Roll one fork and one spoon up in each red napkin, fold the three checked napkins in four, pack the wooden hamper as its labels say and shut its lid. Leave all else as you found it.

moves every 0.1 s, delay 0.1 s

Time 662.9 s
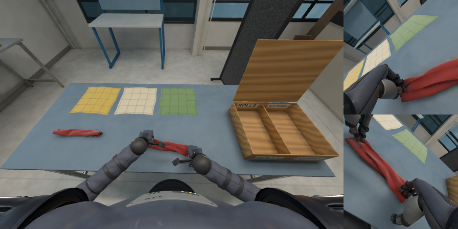C555 R530672295500599486502514599063t515508624i521586625m504586625r488586621l472589609e599622234 L472670321500600500498500400000t515457624i522450626m504452626r487453622l473451609e413625241 E500554

hold
hold
hold
hold
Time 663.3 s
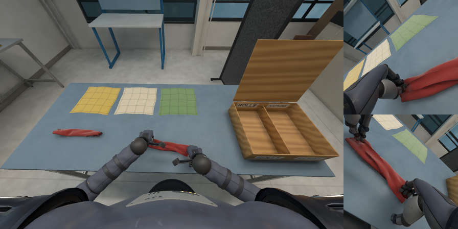C555 R530672295500599486502514599063t515508624i521586625m504586625r488586621l472589609e599622234 L472670321500600500498500400000t515457624i522450626m504452626r487453622l473451609e413625241 E500554

hold
hold
hold
hold
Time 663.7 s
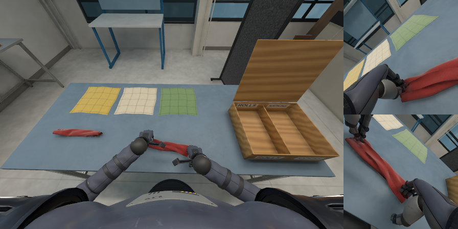C555 R530672295500599486502514599063t515508624i521586625m504586625r488586621l472589609e599622234 L472670321500600500498500400000t515457624i522450626m504452626r487453622l473451609e413625241 E500554

hold
hold
hold
hold
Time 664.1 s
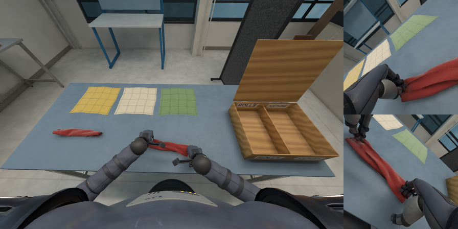C555 R530672295500599486502514599063t515508624i521586625m504586625r488586621l472589609e599622234 L472670321500600500498500400000t515457624i522450626m504452626r487453622l473451609e413625241 E500554

L500496498502500500500t501490496
L500492495504500500500i499506497
L500490492506500500500
L500491490506500500500i499506498
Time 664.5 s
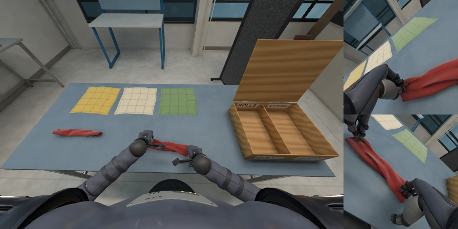C555 R530672295500599486502514599063t515508624i521586625m504586625r488586621l472589609e599622234 L472668320500600504498504400000t514457624i522450625m504452626r487453622l473451609e412625239 E500554

L499494488507500500500
L499497486508500500500t502490497
L499500484508500500500
L500500483508500500500t501499500i499500500m500498500r500496500l500496500
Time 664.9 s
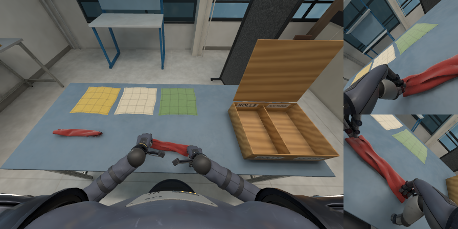C555 R530672295500599486502514599063t515508624i521586625m504586625r488586621l472589609e599622234 L472666315500599515498515401000t514457624i522450626m504452626r487453622l473451609e410623232 E500554

L499501484508500500500t501500500
L499501485508500500500t501498499m500499499
L499504487508500500500t501495499i500503499
L499507489507500500500t502494498i500504498m500501499e498494484
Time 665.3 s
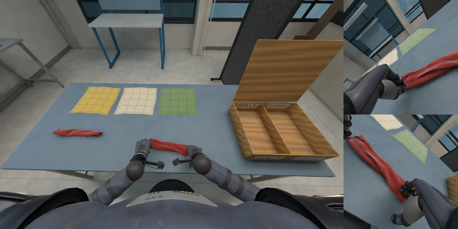C555 R530672295500599486502514599063t515508624i521586625m504586625r488586621l472589609e599622234 L472666309501596527498527404000t514458624i521449626m504450625r487449622l472447609e409621222 E500554

L499508491506500500500t502493498
L499507493504500500500i499505498m500502499
L500504496502500500500t502491497i499506498
L500501498501500500500t502492497
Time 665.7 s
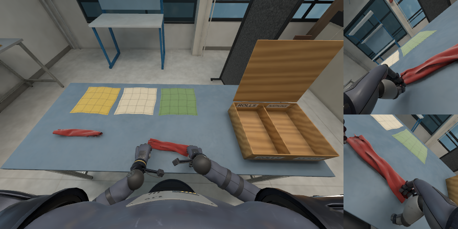C555 R530672295500599486502514599063t515508624i521586625m504586625r488586621l472589609e599622234 L471669306501594534498534406000t514456624i522448626m504450625r487449622l472447609e408619215 E500554

Li499506498
L499500500t502493498
hold
Lt502493498i499505498
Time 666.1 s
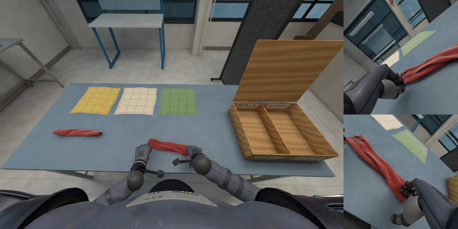C555 R530672295500599486502514599063t515508624i521586625m504586625r488586621l472589609e599622234 L471669305501594534498534406000t514456624i521448626m504450625r487449622l472447609e408619215 E500554

Lt502494498
hold
hold
Lt502493498
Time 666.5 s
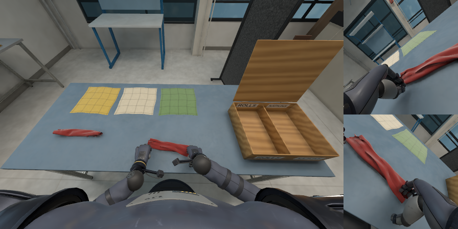C555 R530672295500599486502514599063t515508624i521586625m504586625r488586621l472589609e599622234 L471669305501594534498534406000t514456624i521448626m504450625r487449622l472447609e408619215 E500554

hold
hold
Lt502494498
hold
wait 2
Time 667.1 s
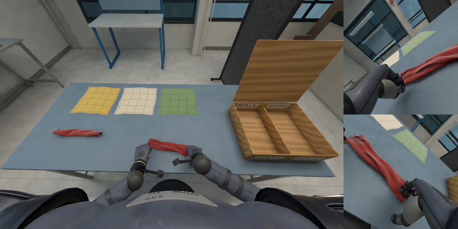C555 R530672295500599486502514599063t515508624i521586625m504586625r488586621l472589609e599622234 L471669305501594534498534406000t514456624i521448626m504450625r487449622l472447609e408619215 E500554

hold
hold
hold
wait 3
L500500501
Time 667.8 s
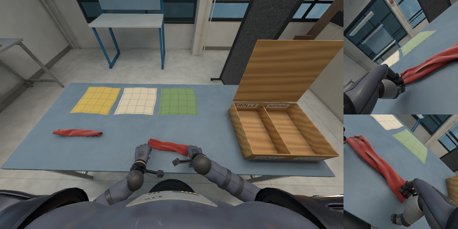C555 R530672295500599486502514599063t515508624i521586625m504586625r488586621l472589609e599622234 L471669305501594534498534406000t514456624i521448626m504450625r487449622l472447609e408619215 E500554

L500498503497500500500t502495498i499504498m500501499r500499500
L501495505494500500500t501499499i500501499m500499500r500498500l500498500
L501493507491500500500t501508500i500493500m500492500r500492500l500493500
L501492509490500500500t501506500i500497500m500495500r500496500l500495500
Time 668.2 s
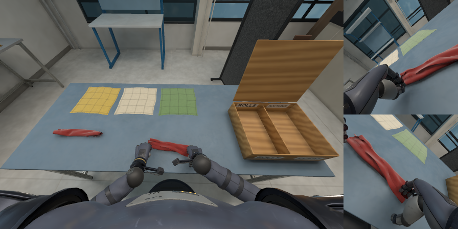C555 R530672295500599486502514599063t515508624i521586625m504586625r488586621l472589609e599622234 L471668307501596529498529404000t514457624i521447626m504449625r487448622l472446609e408620217 E500554

L501493511488500500500t501513501i500490500m500489500r500489500l500490500
L501495512487500500500t500505500i500497500m500496500r500496500l500496500
L501497514487500500500t500510500i500490500m500490500r500490500l500491500
L500499516487500500500t500503500i500497500m500497500r500497500l500497500
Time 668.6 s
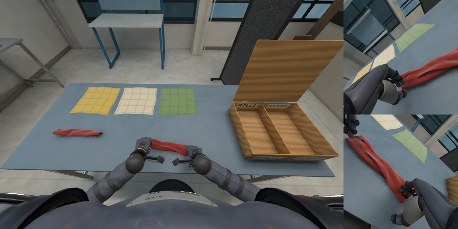C555 R530672295500599486502514599063t515508624i521586625m504586625r488586621l472589609e599622234 L472666311501599511498511401013t515467624i521440626m504439625r487438622l472437609e409622227 E500554

L500501518487500501500t500510500i500490500m500490500r500490500l500490500
L500502518487500500500t500503500i500497500m500497500r500497500l500497500
L500503514488500500500t500510500i500490500m500491500r500491500l500490500
L500504510490500500500
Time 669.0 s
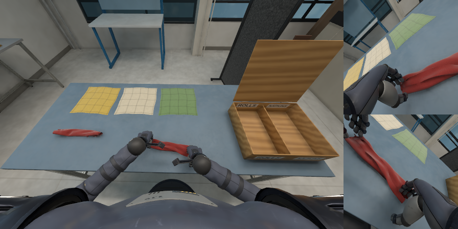C555 R530672295500599486502514599063t515508624i521586625m504586625r488586621l472589609e599622234 L472666317500600492498492400029t515475624i521431626m504431625r487430622l472429609e412625239 E500554

L500508506491500500500
L500510503492500500500
L500507499
L500502495
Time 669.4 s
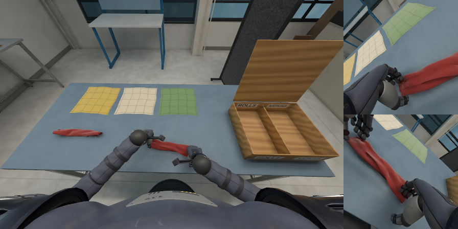C555 R530672295500599486502514599063t515508624i521586625m504586625r488586621l472589609e599622234 L472670319500598479498479402043t515482624i521424626m504425625r487424622l472422609e415626247 E500554

L500500492
L500500490
L500501489
L500501489
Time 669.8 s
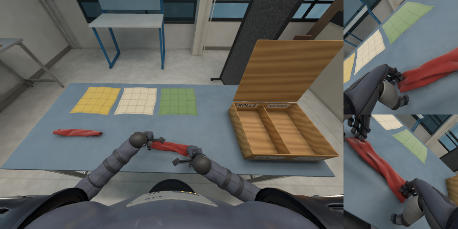C555 R530672295500599486502514599063t515508624i521586625m504586625r488586621l472589609e599622234 L472670316500598480498480402043t515482624i521424626m504425625r487424622l472422609e415626245 E500554

L500500489
L500500489e495498495
L500500490
L500501491
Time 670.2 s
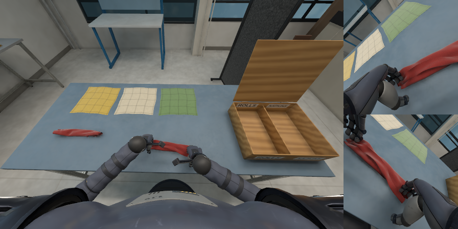C555 R530672295500599486502514599063t515508624i521586625m504586625r488586621l472589609e599622234 L472670311500598480498480402043t515482624i521424626m504425625r487424622l472422609e413625241 E500554

L501501491
L501500493
L500500496
hold
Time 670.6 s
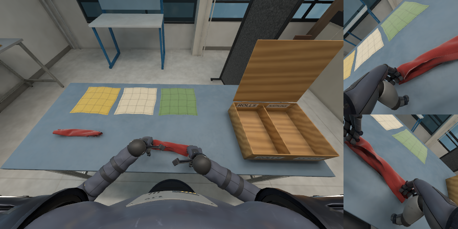C555 R530672295500599486502514599063t515508624i521586625m504586625r488586621l472589609e599622234 L472670308500598480498480402043t515482624i521424626m504425625r487424622l472422609e412625239 E500554

hold
hold
hold
hold
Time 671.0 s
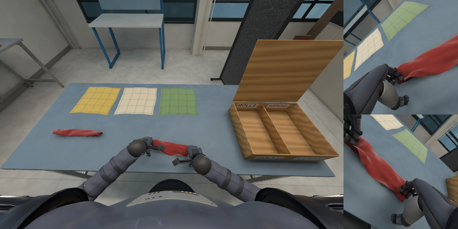C555 R530672295500599486502514599063t515508624i521586625m504586625r488586621l472589609e599622234 L472670307500598480498480402043t515482624i521424626m504425625r487424622l472422609e412625238 E500554

hold
hold
L500500497
L500501493
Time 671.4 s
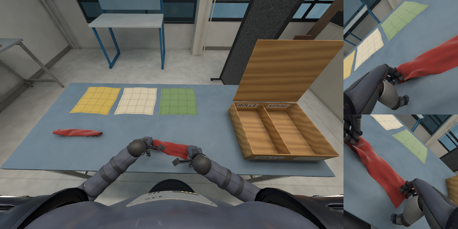C555 R530672295500599486502514599063t515508624i521586625m504586625r488586621l472589609e599622234 L472670307500598480498480402043t515482624i521424626m504425625r487424622l472422609e412625238 E500554

L500501490
L500501489
L500501489
L500501489
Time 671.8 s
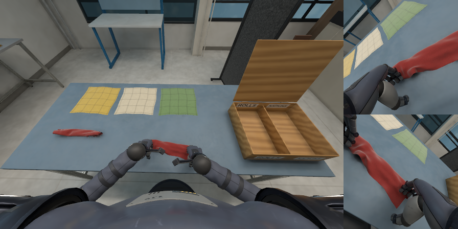C555 R530672295500599486502514599063t515508624i521586625m504586625r488586621l472589609e599622234 L472670304500598480498480402043t515482624i521424626m504425625r487424622l472422609e411624236 E500554

L500501491
R500499500 L500499493t500503500i500498500m500497500r500497500l500498500
R500494500501500500500 L499491495502500500500
R500488501502500500500 L499484498504500500500t500503500i500497500m500497500r500497500l500497500
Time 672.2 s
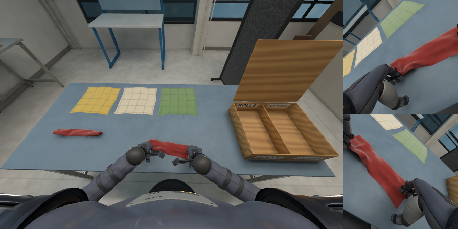C555 R530672295500599486502514599063t515508624i521586625m504586625r488586621l472589609e599622234 L472670300500598480498480402045t515483624i521423626m504423625r487422622l472421609e410623232 E500554

R500486502503500500500 L499483500506500500500t500503500i500496500m500497500r500497500l500496500
R500486504503500500500 L498486502506500500500t501503500m500497500r500497500
R501488507504500500500 L498491508506500500500t501504500i500496500m500496500r500496500l500496500
R501489511505500500500 L498494516506500500500
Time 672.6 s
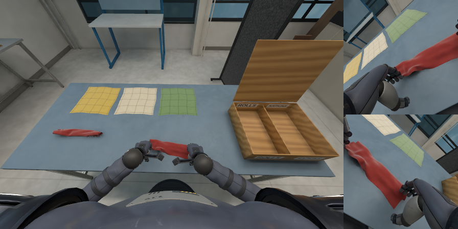C555 R530666297500600491502509600063t515508624i521586625m504586625r488586621l472589609e599622235 L471664301500599488498488401053t515487624i521419626m504419625r487419622l472416609e408622231 E500554

R501492515505500500500 L498497523506500500500t500503500i500497500m500497500r500497500l501497500
R501494518504500500500 L499498527506500500500t500503500
R501496519504500500500e500500512 L499498528505500500500t500502500e501502516
R501498517503500500500 L499499525504500500500e501501516
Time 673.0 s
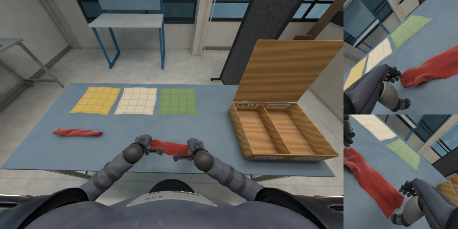C555 R531662304500600498502502600063t515508624i521586625m504586625r488586621l472589609e599622237 L471662311500600497498497400060t515491624i521416626m504416625r487415622l473413609e409623234 E500554

R501499510502500500500 L499500515503500500500
hold
hold
hold
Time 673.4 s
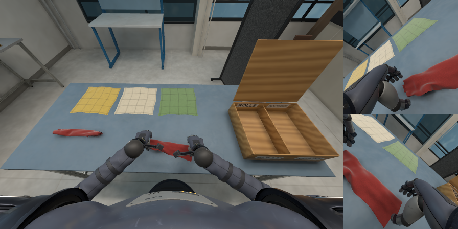C555 R531662307500600500502500600063t515508624i521586625m504586625r488586621l472589609e600622239 L470662316500600500498500400061t515491624i521416626m504416625r487415622l473413609e409623238 E500554

L500500500
hold
R500503502i500499500m500499500l500499500 L500502503t500502500i500497500m500497500r500497500l500499500
R499507505 L500506506
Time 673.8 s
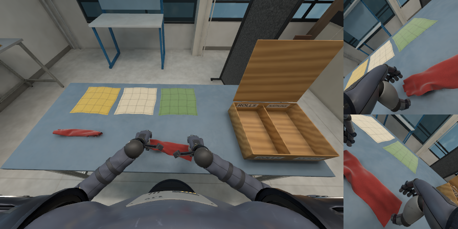C555 R531662307500600500502500600063t515508624i521586625m504586625r488586621l472589609e600622240 L470662316500600500498500400061t515491624i521416626m504416625r487415622l473413609e409623238 E500554

R498512507t500501500r500499500 L500511509t500504500i500496500m500496500r500496500l500498500
R498515508 L500515510l500498500
R498517507 L500517508501500500500l500498499
R499517504 L500518504
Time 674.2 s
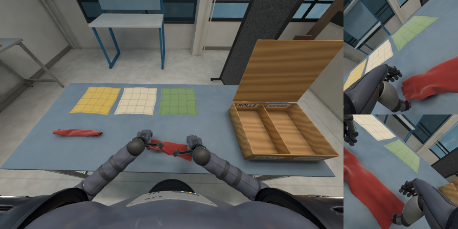C555 R531668310500600500502500600062t515509624i521585625m504585625r488586621l472588609e598623240 L470668320500600500498500400069t515495624i521411626m504411625r487411622l473410609e411624239 E500554

R500517501 L500517501
R500515499 L500515500
R500510500 L500511500l499496499
R500505500
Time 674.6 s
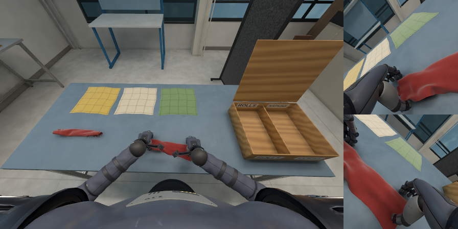C555 R530675311500600500502500600062t515509624i521585625m504585625r488585621l472588609e597624240 L470675321500600501498501400069t515495624i521411626m504411625r487411622l473412610e412625239 E500554

hold
hold
Rt500501500i500499500m500499500r500499500l500499500 Lt500499500m500501500l500501500
Rt500503500i500498500r500494500l500494500 Lt500498500r500505500l500506501
Rt500509500i500496500m500498500l500494500 Lt500491500i500503500m500502500
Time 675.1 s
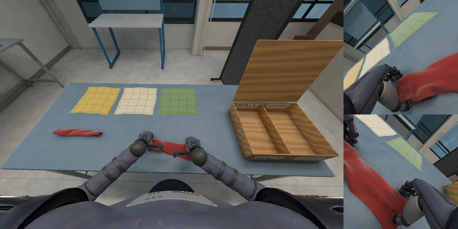C555 R530675311500600500502500600061t515509624i521585625m504585625r488585621l472587609e597624240 L470675321500600501498501400070t515496624i521411626m504411625r487411622l472409609e412625239 E500554

R500502499t501515499i500493500m500496500 Lt501483500i499507500m501504500r500505500
Rt501520498i500490500m500494500r500497500l500498500 L500502500501500500500t501479499i499510500m501506500
R500502499t501518497i500490499m500493499r500496500l500496500 Lt501481498i500510499m500507499r500504500l500503500
Rt501513498i500491499m500492500r500494500l500494500 Li500508499m500507499r500507500l500507500
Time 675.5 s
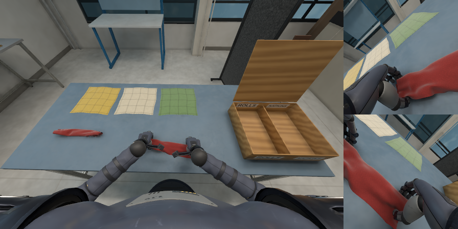C555 R530675311500600500502500600042t515522623i521577625m504581625r488579621l472581609e597624240 L471675321500600501498501400053t515484624i521418626m504415625r487416622l472415609e412625239 E500554

R500501498t501509498i500491498m500492499r500493500l500493500 Lt501487498i500509499m500509500r500509500l500509500
Rt500507499i500492499m500493500r500493500l500494500 Lt501489498i500508499m500509500r500509500l500508500
Rt500506499i500493500m500493500r500494500l500494500 Lt500490498i500508499m500508500r500507500l500506500
Rt500505499i500495500m500495500r500495500l500495500 Lt500492498i500508499m500507499r500507500l500506500
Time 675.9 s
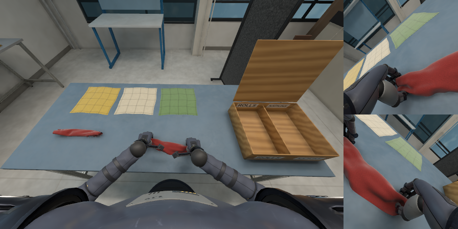C555 R530675311500600500502500600018t516537621i521566624m504572624r488571621l472573609e597624239 L470675321500600502498502400025t516467622i521429624m504426625r487426622l472424610e412625238 E500554

R500501499t500505499i500495499m500495499r500495500l500495500 L500501499501500500500i500506499m500506499r500506500l500506500
Rt500505499i500495499m500495499r500495500l500495500 Lt500495499i500505500m500505500r500505500l500505500
R500500499r500496500 Lt500496499i500504500m500504500r500504500l500504500
R500500499t500504499i500496499m500497500r500497500l500497500 Lt500496499i500504499m500504500r500504500l500504500
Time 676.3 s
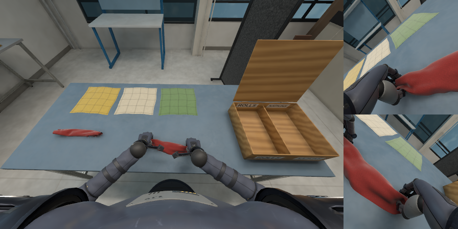C555 R530675310500600500502500600006t516542620i521561623m504565624r488564621l472566609e597624239 L470675321500600503498503400009t516460620i521437624m504434624r487434622l472432610e412625238 E500554

Rt500504499i499496499m500497500r500497500l500497500 Lt500496499i500505499m500503500r500504500l500504500
Rt500504499i499495499 L500500500501500500500t500495499i500505499m500503500
R500500499t500505499m500498500r500498500l500498500 Lr500502500l500502500
Ri500494499m500497500r500498500l500498500 L500500500500500500500t501495499i500505499m500502500r500502500l500502500
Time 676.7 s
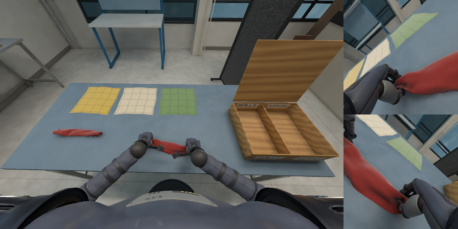C555 R530675310500600500502500600003t516543620i520560624m504562624r488561621l472562609e597624239 L470675321500600504498504400004t516458620i521439624m504438624r487439622l472436610e412625237 E500554

Rt501506498r500498500 Lt501495499i500506499m500502500r500502500l500503500
Ri500493498m500497499r500498500l501498500 Lm500502500r500502500
Rt501507497i500493498m500497499r500498500l501498500 Lt501494498i499507498m500503499r500502500l501502500
Lt501493497i499507498r500502500l501502500
Rm500497499l500499500
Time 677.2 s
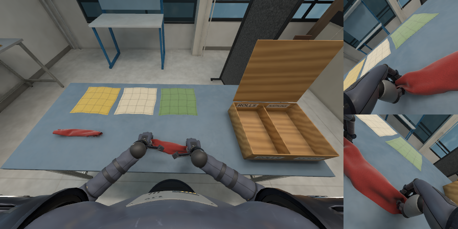C555 R530675310500600500502500600002t516543621i521559624m504560624r488558621l472560609e597624239 L470675321500600504498504400002t516457621i521440624m504441624r487441622l472440610e412625237 E500554

Rr500499500 Lm500502500
Ri500492498 Lt501493498i500508498r500501500
R500498500t500508497 L500497501l500501500
R500492501m501497499 L500492502t501492497m500502499r500501500
R500486504499500500500l500499500 L500487504499500500500t501491497i499509497m500503499r500502500l500502500
R500483507498500500500m500496499r500499500e501499512 L500484505498500500500
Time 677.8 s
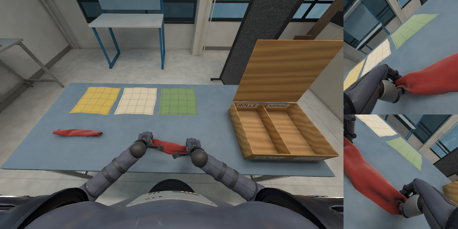C555 R530674310500600500502500600002t516543621i521559625m504560624r488556621l473559609e597624239 L471674321500600503498503400000t515457621i521440625m504443624r487444622l473442610e412625238 E500554

R500483510496500500500 L500483507496500500500
R501484514494500500500 L499483509493500500500
R501484517493500500500t501509497i499492497 L500484510492500500500t502490496i500510497
R501485520493500500500 L500485510492500500500
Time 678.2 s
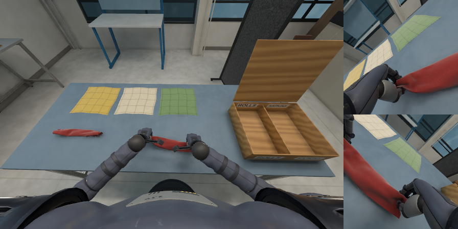C555 R530666314500600495502505600001t516543621i521559625m504559624r488555621l472558609e597623245 L470667324500600497498497400000t515457622i521440625m504444624r487445622l473443610e412625243 E500554

R501487522493500500500l500499500 L499487510492500500500
R501490523493500500500t501510496r500499500 L498489511492500500500t501490496m500502499r500501500l500501500
R501492523494500500500 L499492510493500500500
R501494521495500500500 L499494509494500500500e502497519
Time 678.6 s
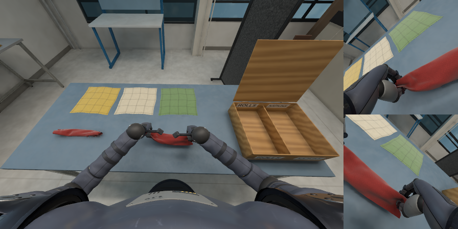C555 R531661322500599484502516599001t516543622i521559625m504559624r488555621l472557609e593623256 L470661328500599486498486401000t516457622i521440625m504444624r487446622l473444610e415624253 E500554

R501498515496500500500 L499498506495500500500
R501502507496500500500 L499501503495500501500m500502500
R500505500495500500500 L500504500494500500500
R500506498494500500500 L500506498494500500500
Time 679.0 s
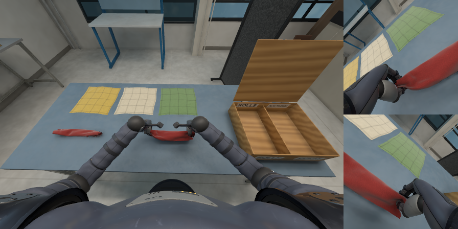C555 R531660329499597477502523597001t516543622i521559625m504559624r488555621l472557609e590622262 L470660330500597477498477403000t516457622i521440625m504444624r487446622l473444610e416623258 E500554

R500507497493500500500 L500508497493500500500t501489496i499510497m500503499
R500509496492500500500 L500509496492500500500
R500510494491500500500 L500510495491500500500i499511497r500501500
R501510493491500500500 L500510493491500500500l500501500
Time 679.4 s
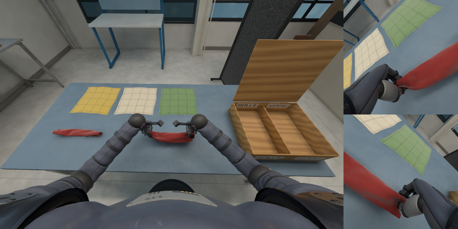C555 R531663327499595469502531595001t516543622i521559625m504559624r488555621l472557609e589622264 L470663329500595468498468405000t516457622i521440626m504445624r487446622l473444610e418623261 E500554

R501510492491500500500 L499510491491500500500t501488495
R500511489491500500500 L499511489491500500500i500511496m500503499r500501500
R499511487491500500500 L500511487491500500500l500501500
R500510485491500500500 L500510485491500500500
